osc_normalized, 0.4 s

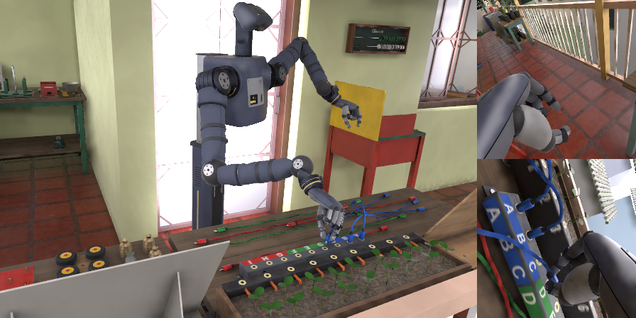R 622 -390 61, 16 -44 -88, 98 -2 19, 3, tips 14 34 124, 16 58 126, 6 45 63, -10 43 56, -22 41 51. L 419 414 213, 36 -15 -92, -74 -65 -18, 15, tips 15 -26 124, 15 -68 125, 7 -44 74, -10 -40 66, -22 -39 60. Base. Camera 919 -1349 611, -51 80 -32, 83 55 4

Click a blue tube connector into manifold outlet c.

[-0.001, 0.017, 0.106, 0.415, -0.094, -0.158, 1.00, -0.006, -0.001, 0.001, -0.001, 0.007, 0.002, 0.000, -0.001, 0.008, 0.001, -0.002, 0.006, 0.000, 0.000, 0.000, 0.000, 0.000, 0.000, 0.000, 0.000, 0.000, 0.68, 0.000, 0.000, 0.000, 0.000, 0.000, 0.000, 0.000, 0.000, 0.000, 0.000, 0.000, 0.000, 0.000, 0.000, 0.000, 0.000, 0.000, 0.000]
